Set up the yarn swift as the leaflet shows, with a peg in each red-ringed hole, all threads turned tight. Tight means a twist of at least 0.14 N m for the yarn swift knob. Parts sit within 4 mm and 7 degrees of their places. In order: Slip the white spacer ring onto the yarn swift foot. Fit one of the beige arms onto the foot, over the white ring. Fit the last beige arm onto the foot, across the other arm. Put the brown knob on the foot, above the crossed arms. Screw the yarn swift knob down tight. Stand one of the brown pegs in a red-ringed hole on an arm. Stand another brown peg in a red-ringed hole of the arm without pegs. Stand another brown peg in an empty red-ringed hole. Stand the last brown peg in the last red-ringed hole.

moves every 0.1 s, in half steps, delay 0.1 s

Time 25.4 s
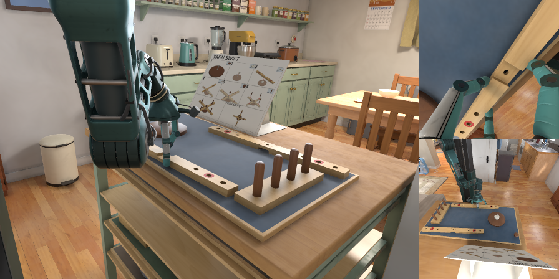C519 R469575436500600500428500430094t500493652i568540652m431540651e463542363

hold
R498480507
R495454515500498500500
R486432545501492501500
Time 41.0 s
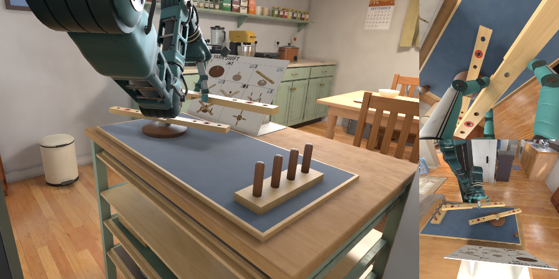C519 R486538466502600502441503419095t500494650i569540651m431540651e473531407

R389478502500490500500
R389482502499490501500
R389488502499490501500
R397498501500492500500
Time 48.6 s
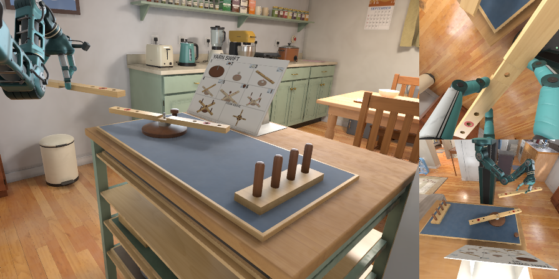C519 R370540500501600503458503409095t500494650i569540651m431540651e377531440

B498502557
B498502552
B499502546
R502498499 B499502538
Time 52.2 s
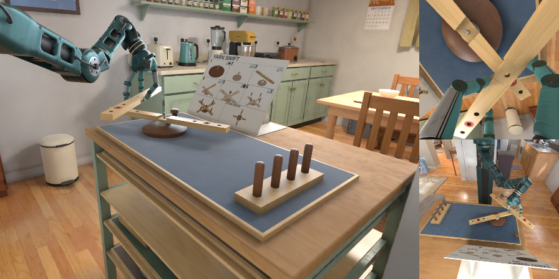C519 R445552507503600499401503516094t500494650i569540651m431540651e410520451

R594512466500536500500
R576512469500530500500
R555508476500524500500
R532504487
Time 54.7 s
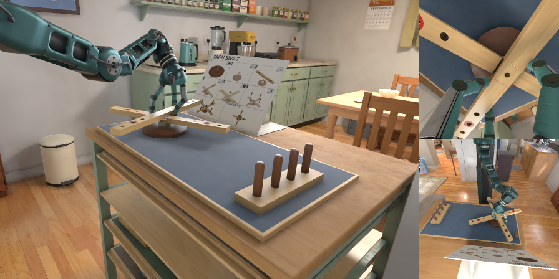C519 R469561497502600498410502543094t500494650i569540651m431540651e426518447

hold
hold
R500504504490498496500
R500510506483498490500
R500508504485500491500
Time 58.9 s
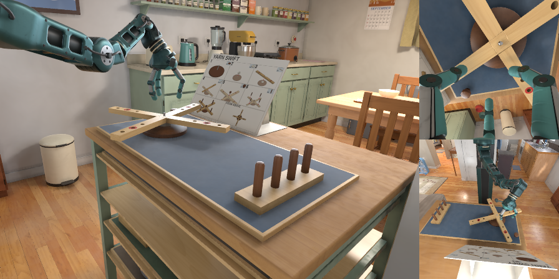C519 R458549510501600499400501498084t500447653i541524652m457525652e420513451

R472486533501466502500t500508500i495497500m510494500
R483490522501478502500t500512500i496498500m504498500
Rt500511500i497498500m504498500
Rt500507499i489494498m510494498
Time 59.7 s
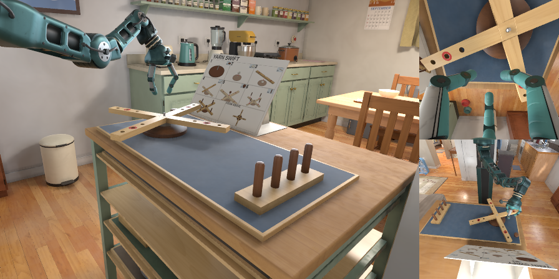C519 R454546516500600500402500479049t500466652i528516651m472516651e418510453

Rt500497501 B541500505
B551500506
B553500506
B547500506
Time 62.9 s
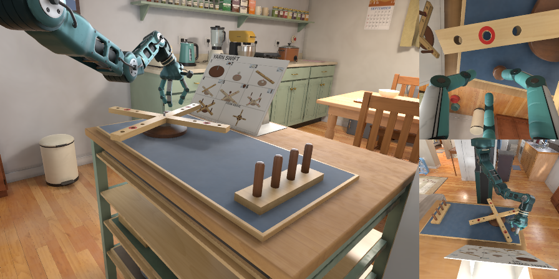C519 R462562538499600500410500457055t500464652i531518652m469518653e432522470

R484500474500498500500
R494500489
hold
hold
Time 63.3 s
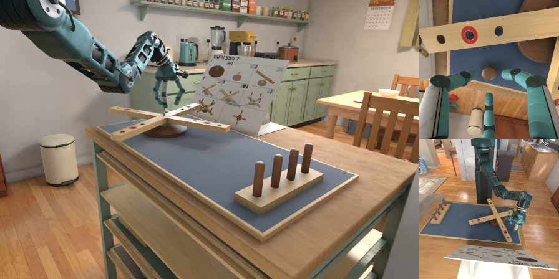C519 R459562534500600500410500456055t500464652i531518652m469518653e430530466

R499518498
R500536496
R500544496
R502540499
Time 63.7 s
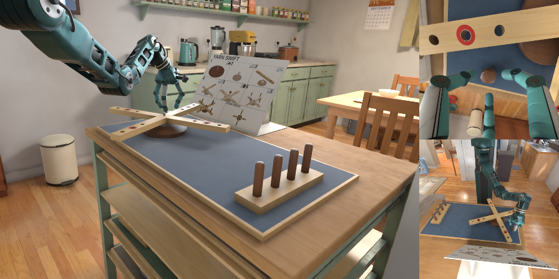C519 R459567533500600500410500456055t500464652i531518652m469518653e430531465

R500530500
R500520500
hold
hold
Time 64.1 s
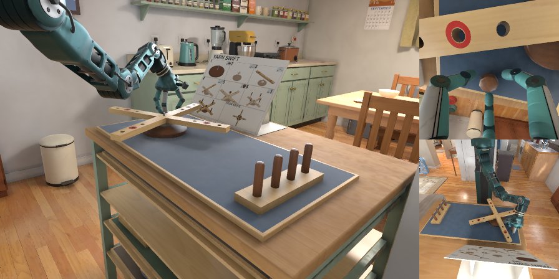C519 R459572533500600500410500456055t500464652i531518652m469518653e430533463

R500500500
hold
Rt500503500i498499500m503498500
Rt500508500i493496500m508496500
Rt500512500i490494500m511494500
Rt500512500i490494500m511494500
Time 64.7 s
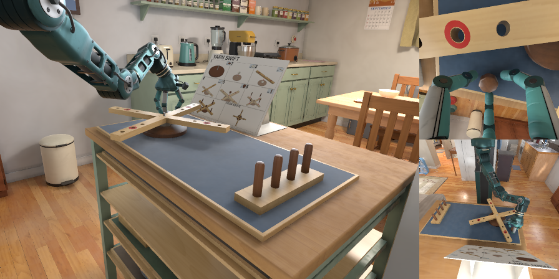C519 R459573533500600500410500456045t500469653i527516652m474515653e430534463

Rt500502499i497498499m504498499
Rt500506497i492495496m509495495
Rt500511495i486492493m515491492
Rt500514494i484491492m517490491
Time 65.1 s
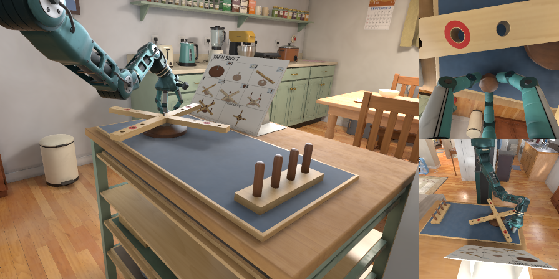C519 R459573533500600500410500456031t500476652i521512651m480512652e430534463

Rt500511496i488493495m513492494
Rt500510496i489493495m512493494
R500500500500498500500
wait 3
R500496500
R500490500e500490500
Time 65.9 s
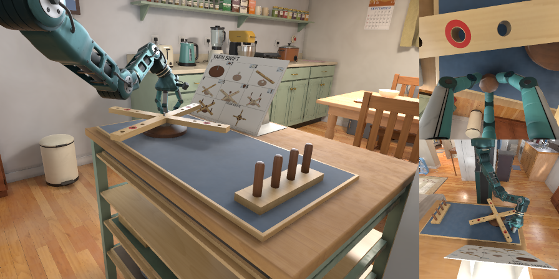C519 R459573533500600500411500455030t500476652i520512651m480511652e430534463

R500480500e500478500
R500470500e500468500
R501460497e500460500
R501452497e501454502
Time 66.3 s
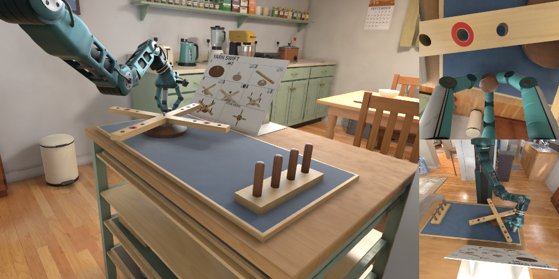C519 R459569533500600500411500455030t500476652i520512651m480511652e430530463

R500444500e501448502
R500442500i489493495m512492494e500448504
R500444500i489493495m512492494e499450503
R500452500i489492495m512492494e501452502
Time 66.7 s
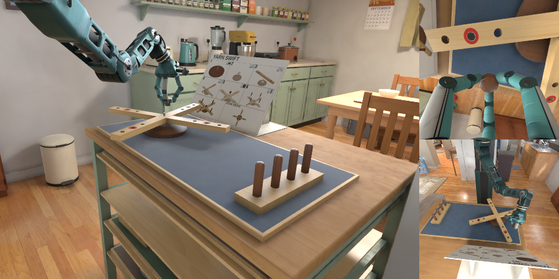C519 R459558533500600500411500455030t500476652i520512651m480511652e430520463

R500456500i489492495m512492494e500454500
R500456500i489492495m512492494e500454500
R499454498i489492495m511491494e500454500
R499454498i489492495m511491494e500452500
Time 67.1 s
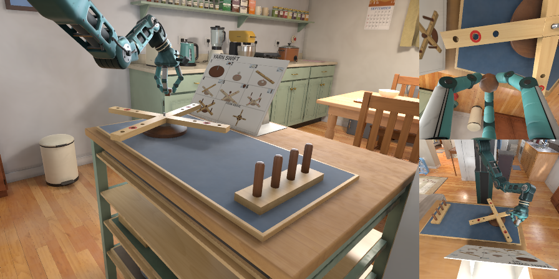C519 R459548533500600500411500455030t500476652i520512651m480511652e430510464

R500452500i489492495m511491494e500452500
R500452500i489492495m511491495e501452502
R500454500i490492495m511491495e501452502
R500454500i490492495m511491494e500452500
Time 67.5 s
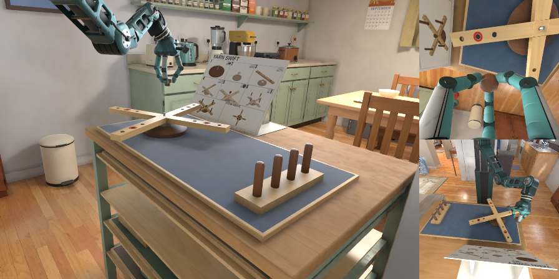C519 R459538533500600500411500455030t500476652i520512651m480511652e430500464

R500454500i490492495m511491494e500452500
R500450500i490492495m511491494e501452502
R500454500i490492495m511491494e500454500
R500454500i490492495m511491494e501454502
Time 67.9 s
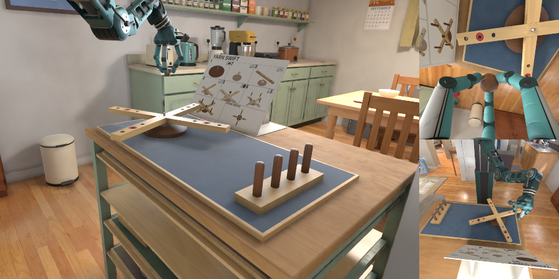C519 R459528533500600500411500455030t500476652i520512651m480511652e430491464

R499456498i490492495m511491494e500454500
R499458498i490492495m511491494e500454500
R500462500i490492495m511491494e499456498
R500470500i490492495m511491494e500462500
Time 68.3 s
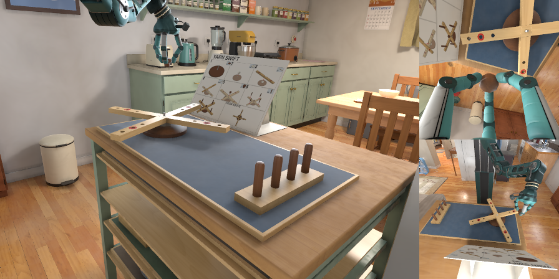C519 R459519533500600500411500455030t500476652i520512651m480511652e430481463

R502480499i490491495m511491494e500476500
Ri490491495m511490494
Ri490491495m511490494
Ri490491495m511490494
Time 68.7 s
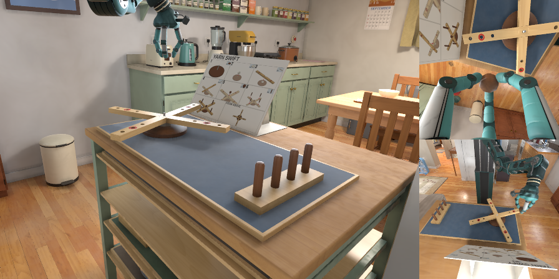C519 R459515533500600500411500455030t500476652i520512651m480511652e430476463

Ri490491495m511490494
Ri490491495m511490494
Ri490491495m511490494 B500500499
Ri490491495m511490494 B500500489
Ri490491495m511490494 B500500472
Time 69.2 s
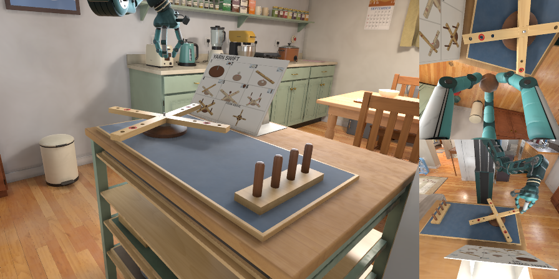C519 R459515533500600500411500455030t500476652i520512651m480511652e430476463

Ri490491495m511490494 B500500453
R506500498i490491495m510490494 B500500441
Rt500511496i490491495m510490494 B500500438
Ri490491495m510490494 B500500443
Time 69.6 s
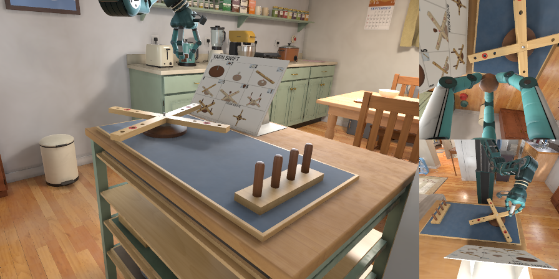C519 R479515524500600500405500467030t500476652i520512651m480511652e439476459

Ri490491495m510490494 B500500457
Ri490491495m510490495 B500500476
R495498503i490491495m510490495 B494500499
R495498503i490491495m510490495 B481500521
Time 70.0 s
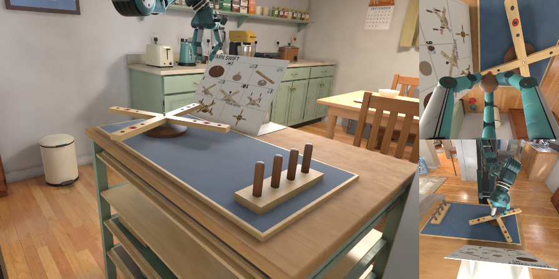C519 R495515514500600501403500478030t500476652i520512651m480511652e449476453

R494498502499500498500i490491495m510490494 B466499539
R486494497i491491495m511490494 B456498550
Ri491491495m510490494 B456498549
Ri491491495m510490494 B465499536
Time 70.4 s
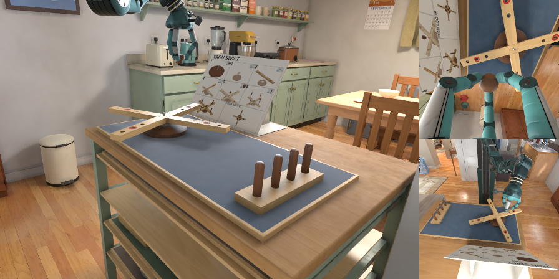C519 R467515517500600500406500467030t500476652i520512651m480511652e432476452

Ri491491495m510490494 B482500517
R520508504i491491495m510490494
Ri491491495m510490494
Ri491491495m510490494
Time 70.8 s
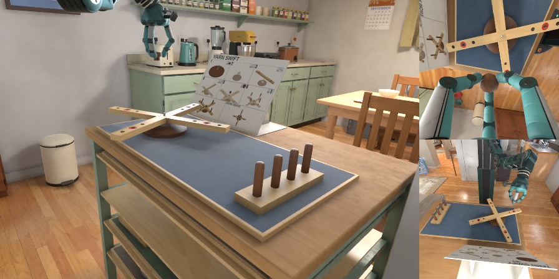C519 R454514515501600500407501463030t500476652i520512651m480511652e419476448

Ri491491495m510490494
Ri491491495m510490494
Ri491491495m510490494
Rt500511495i491491495m510490494
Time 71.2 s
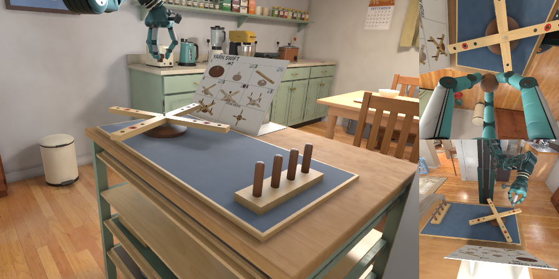C519 R454515516500600500407500463030t500476652i520512651m480511652e420476449

Ri491491495m510490494
Ri491491495m510489494
Ri491491495m510489494
R497506493500498500500i491491495m510489494
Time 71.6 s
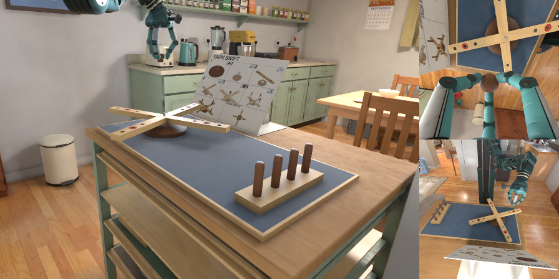C519 R455515516500600500407500463030t500476651i520512651m480511652e420476449

R498522481500492500500i491491495m510489494
R504546467500486500500i491491495m510489494
R512568456500480500500i491491495m510489494
R515584448500476500500i491491495m510489494
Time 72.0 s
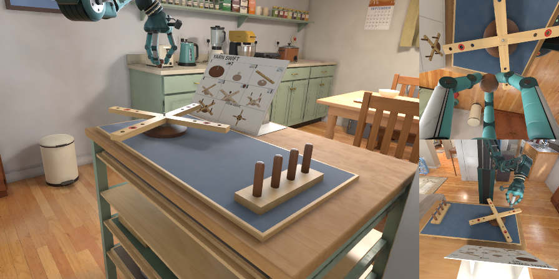C519 R455521511500600500410500456030t500476651i520512651m480511652e419481445

R513588443500474500500i491491495m510489494
R510588442500472500500i491491495m510489495
R509586445500472500500i491491495m509489495
R510578451500476500500i491491495m510489494
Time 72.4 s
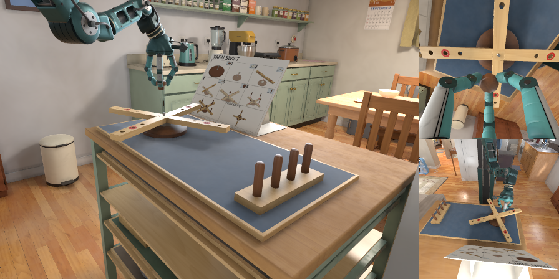C519 R458539500500600500420500440030t500477651i520512651m480511652e419494432

R508562461500482500500i491491495m510489494
R506540475503488501500i491491495m510489494
R503522488t500512495i491491495m510489494
R500510496500498500500i491491495m510489494
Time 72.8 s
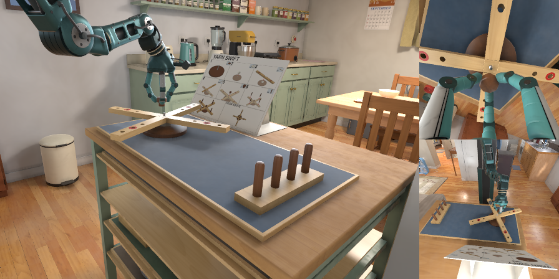C519 R460551493500600500428500431030t500477651i520512651m480511652e418500422

R497506499i491491495m510489494
R496504502i491491495m510489494
R498504501i491491495m509489494
R498502501i491491495m509489494
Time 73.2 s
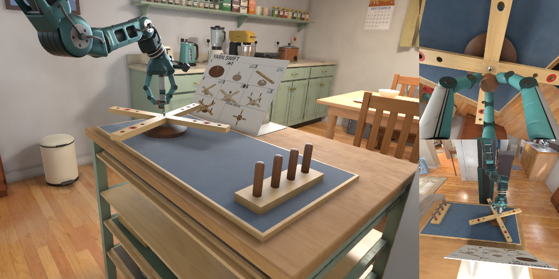C519 R459552493500600500428500431030t500477651i520512651m480511652e418501421

Ri491491495m509489494
Ri491491495m509489495
Ri491491495m509489495
Ri492491495m509489495
R504502498i492491495m509489495
R511506495i492491495m509489495
R515508490i492491496m509489495
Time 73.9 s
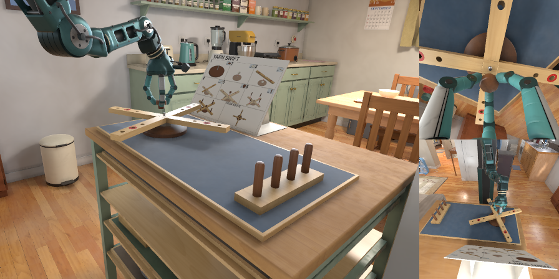C519 R459553493500600500428500431030t500477651i520512651m480511652e418501421

R514510491i492491496m509489495
R508510494i492491496m509489495
R505508497i491490495m509489495
R502506499i491490495m509489495
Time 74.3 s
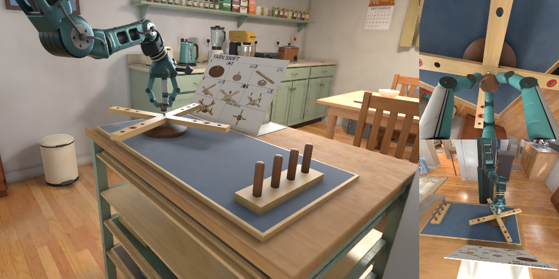C519 R462555491500600500428500431030t500477651i520512651m480511652e419501420

R500504500i491491495m509489495
R500508500i492491496m509489495
R500512500i492491496m509489495
R500512500i492491496m509489495
